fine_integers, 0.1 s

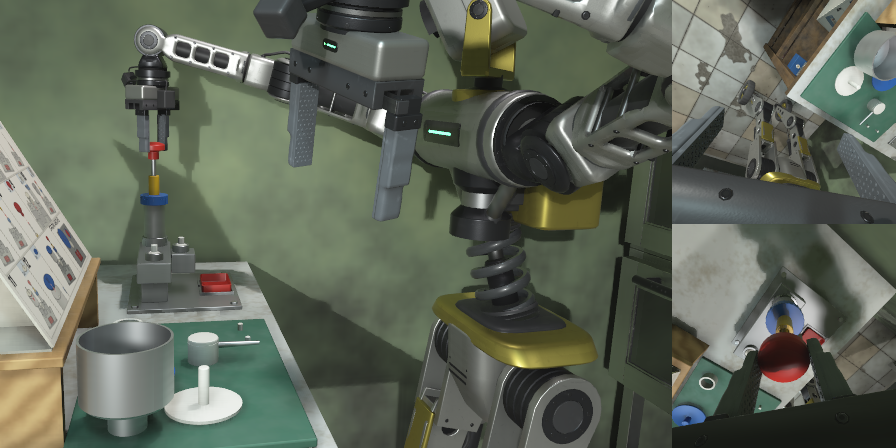R 503 -532 300, 0 0 -100, -68 -73 0, 44. L 380 375 351, 0 -25 -97, 34 -91 24, 110. Base. Camera 544 894 416, -29 -94 -19, -96 29 4
50253,-53177,29978,-29227,11484,-44,4394,38032,37475,35097,28444,5014,-700,11000,0,0,0

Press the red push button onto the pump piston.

50247,-53169,29893,-29223,11474,-59,3408,38012,37458,35096,28442,5015,-701,11000,-2,0,-1
